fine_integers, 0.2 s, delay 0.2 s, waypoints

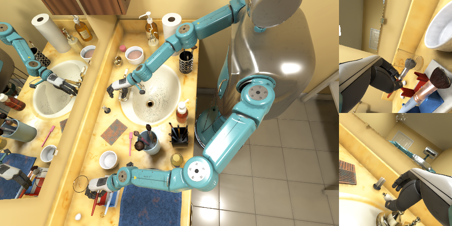R 701 130 76, 41 21 -89, 86 23 45, 41, tips 15 18 125, 21 74 126, 4 73 125. L 644 626 85, 30 54 -79, -93 -2 -37, 7, tips 15 -35 124, 21 -58 125, 4 -57 126. Base. Camera 274 541 859, 14 -40 -91, -98 -15 -8
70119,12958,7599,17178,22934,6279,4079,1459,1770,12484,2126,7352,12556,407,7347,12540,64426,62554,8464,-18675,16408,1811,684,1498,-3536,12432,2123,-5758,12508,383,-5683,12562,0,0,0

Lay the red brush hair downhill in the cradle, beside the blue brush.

69456,12809,8904,17068,22994,6243,3433,1600,2466,12349,2125,7308,12548,341,7227,12564,64513,62432,7929,-18425,16677,1862,0,1496,-4836,12032,2023,-5057,12308,483,-5132,12312,-20,15,-5
